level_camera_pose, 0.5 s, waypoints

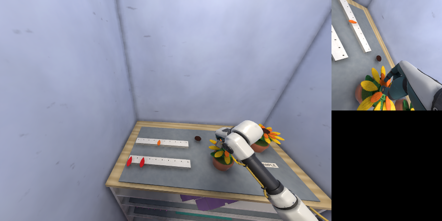R 304 472 412, 27 96 8, -29 0 96, 4, tips 15 32 124, 16 58 125, 7 44 67, -10 41 59, -22 41 54. Base. Head -10 31. Camera 678, 0 53 85, 100 0 0
R576618353527596508471500596004t500500500i500500500m500500500r500500500l500500500 B500500500 E500500

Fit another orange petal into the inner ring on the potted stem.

R576621353527596507474500596000t501506499i501495499r499500501l501499501
